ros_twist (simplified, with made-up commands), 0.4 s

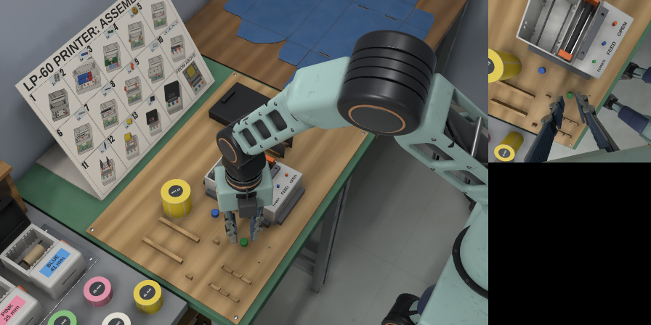R 457 91 48, 0 0 -100, -75 -66 0, 28. Base. Camera 120 628 1093, 32 -52 -79, -85 -53 0

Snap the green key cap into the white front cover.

twist: {linear: {x: -0.001, y: 0.000, z: -0.030}, angular: {x: 0.00, y: 0.00, z: 0.00}}
gripper: {position: 0.028}
cmd_vel: {linear: {x: 0.000, y: 0.000}, angular: {z: 0.000}}
